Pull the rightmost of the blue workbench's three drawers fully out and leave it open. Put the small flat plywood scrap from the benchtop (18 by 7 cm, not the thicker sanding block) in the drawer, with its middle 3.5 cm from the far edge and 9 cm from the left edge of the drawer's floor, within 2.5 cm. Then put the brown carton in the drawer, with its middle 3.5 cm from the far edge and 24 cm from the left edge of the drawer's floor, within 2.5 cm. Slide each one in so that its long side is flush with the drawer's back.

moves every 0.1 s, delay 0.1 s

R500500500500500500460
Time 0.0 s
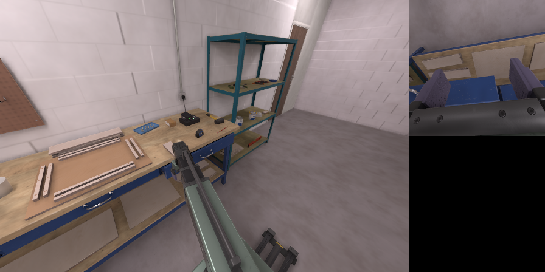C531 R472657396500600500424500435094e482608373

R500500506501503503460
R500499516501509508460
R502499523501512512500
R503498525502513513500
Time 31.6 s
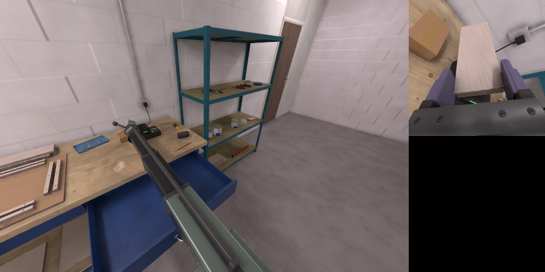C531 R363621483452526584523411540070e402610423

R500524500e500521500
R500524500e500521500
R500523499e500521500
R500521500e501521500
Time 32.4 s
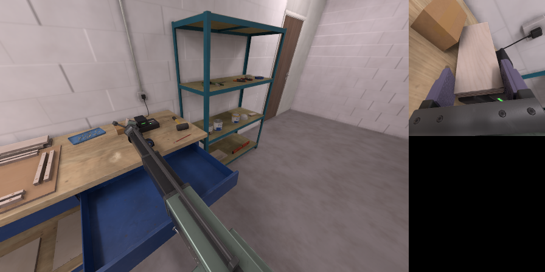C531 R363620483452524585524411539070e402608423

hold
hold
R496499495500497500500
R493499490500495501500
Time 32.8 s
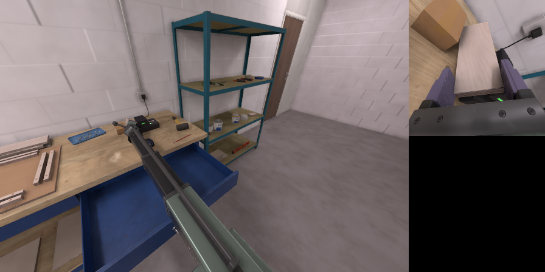C531 R362620482451524584523411539070e402608422

R495499491498495503500
R497500494496494506500
R498501496494494508500
R498501496493494508500
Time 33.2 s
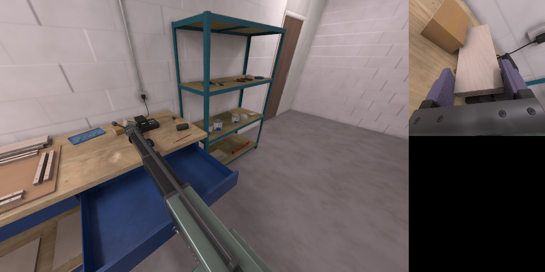C531 R361620480443525578527415546070e404608422

R498501496492495508500
R497501496491496509500
R497501495491496509500
R497501496492496507500
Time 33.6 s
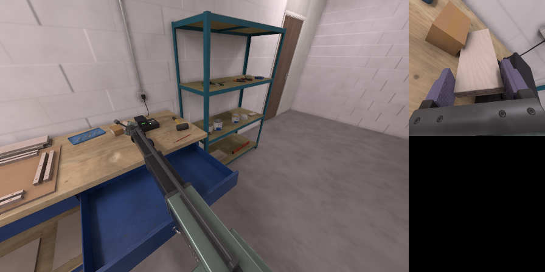C531 R360621478435526571534426558070e407608423

R498501497495497504500
R499500499498498502500
hold
hold
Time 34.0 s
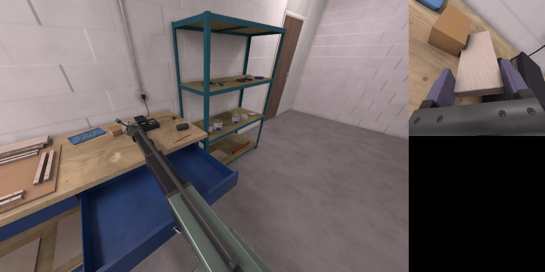C531 R360622477432527568535430563070e408608424

R500499502495501506490
R500498505490503511500
R501498506489503512500
R501498504489503512500
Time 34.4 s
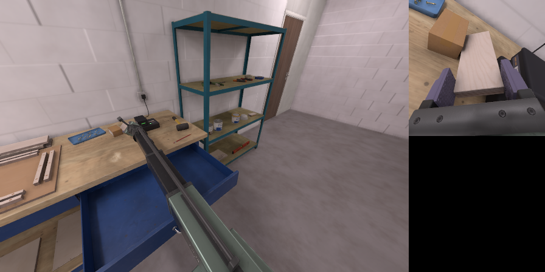C531 R360621479431527567545443569070e409608427

R502498502489503512500
R503498502488503512500
R503499502488503512500
R503501501488502511500
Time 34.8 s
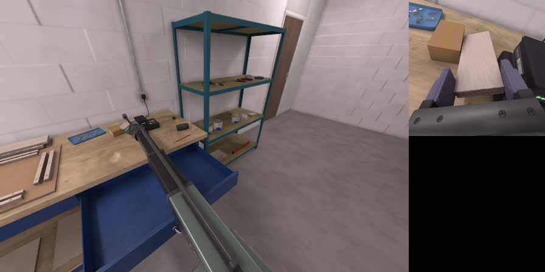C531 R361621480429526565558470576070e410608428

R502502500487502510500
R501502499487502510500
R498502495487500509500
R494501490488497508500
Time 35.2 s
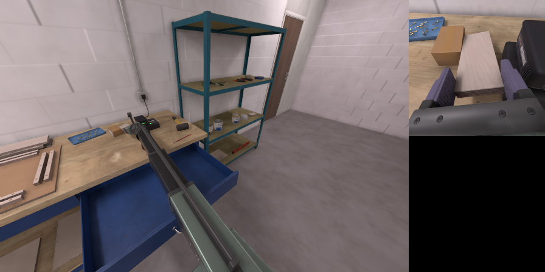C531 R361622479425529560561494579070e411608429

R490500486493493505500
R489499486498492502500
R493499492500495501500
hold
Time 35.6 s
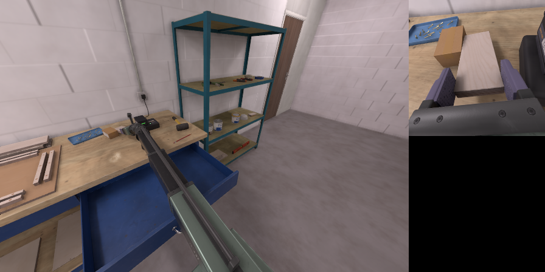C531 R357623475420529552555500584070e411608429

hold
R500499500500499500500
hold
R499499498500499500500
R494499492500496500500
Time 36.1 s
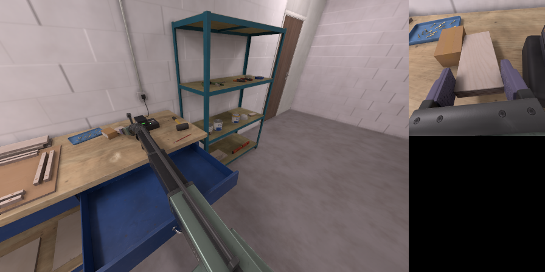C531 R357623474420529552554500584070e411608429

R488499485500492500500
R486499481500489500500
R487499480500488500500
R488499481500489501500
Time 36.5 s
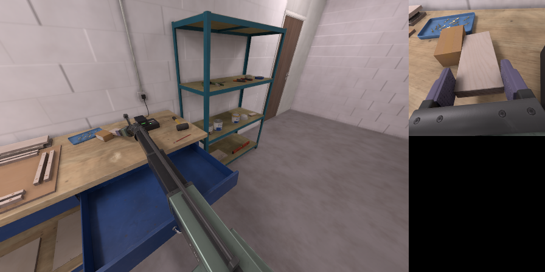C531 R351623466412529538539500592070e409608428

R489499480500489501500
R490499479500488500500
R491499479500488500500
R492499479500489500500
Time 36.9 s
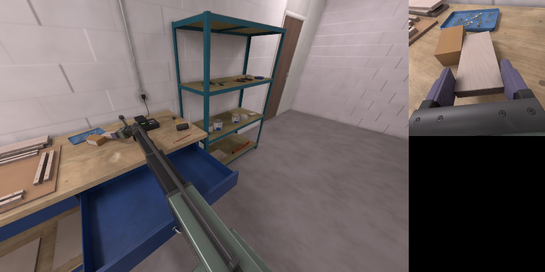C531 R347623458407529523524500597070e407608427

R493499479500489500500
R494499479500488500500
R495499479500488500500
R496499479500488501500
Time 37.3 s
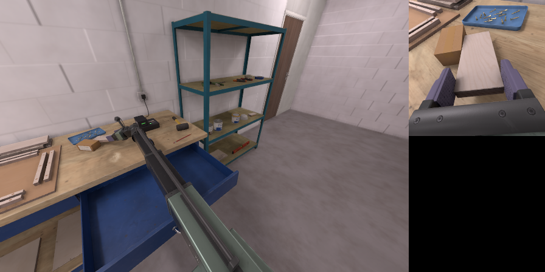C531 R344623447404529504504500600070e406608426

R497499479500488500500
R498499479500489500500
R499499479500489500500
R500499479500488500500
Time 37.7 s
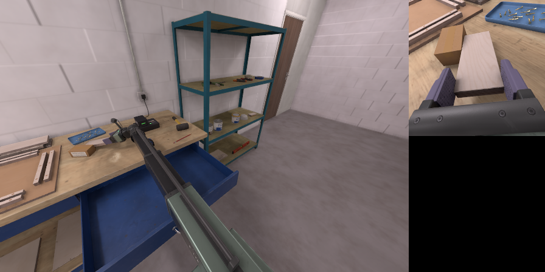C531 R343623439405530489488500599070e405608425

R500499479500488501500
R501498479500488501500
R502499479500488500500
R503499480500488500500
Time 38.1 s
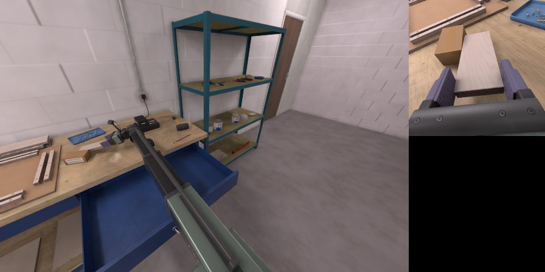C531 R344623429409529471470500595070e404608424

R504499480500489500500
R505499482500489500500
R504499486500491500500
R504499498500498500500
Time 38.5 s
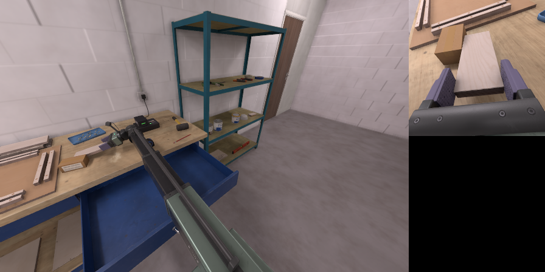C531 R346623422415529457455500589070e403608423

R505499507500503500500
R504499509500503500500
hold
hold
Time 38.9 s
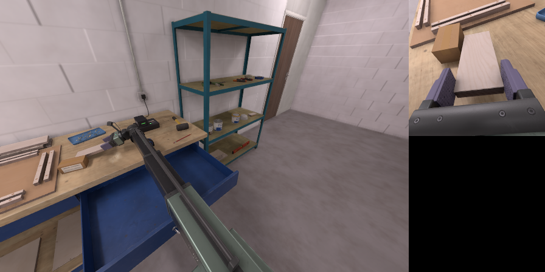C531 R347623424413530460458500591070e405608424

hold
R493489497497501506500
R489479491495501511500
R500482479496499509500
R515489468497496505500
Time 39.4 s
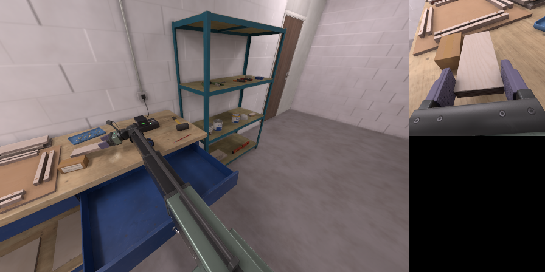C531 R345617420411518459458500591070e405608420

R524494463498495503500
R527499462500495501500
R529500460500494501500
R530500460500494501500
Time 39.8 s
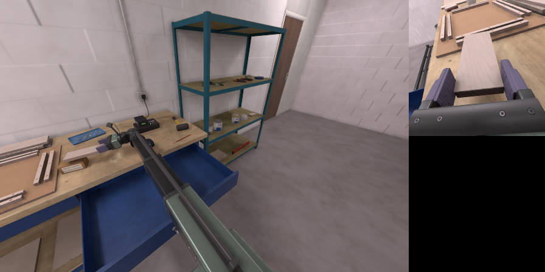C531 R355616405413516453452500588070e415609407

R530500460500494500500
R530499460499494500500
R530499461499494500500
R530500461500494500500
